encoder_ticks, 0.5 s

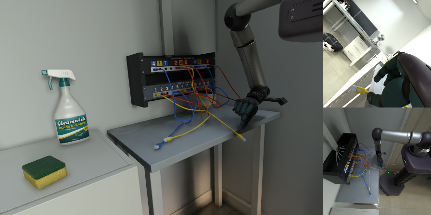R joints 15 96 -24 82 -112 -97 -20, 322 -24 810, 0 62 -78, -30 75 60, 11, tips 15 28 124, 15 66 125, 6 43 74, -10 40 66, -21 39 60. Torso joints 850. Base. Camera -40 586 1031, 82 -53 -20, -56 -83 -8
2223,3145,1770,2985,769,941,1823,11,15,28,124,15,66,125,6,43,74,-10,40,66,-21,39,60,850,0,0,2048

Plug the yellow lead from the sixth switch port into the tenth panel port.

2223,3163,1775,2966,772,945,1826,13,15,25,124,15,68,125,6,44,74,-10,41,66,-21,39,59,850,0,0,2048
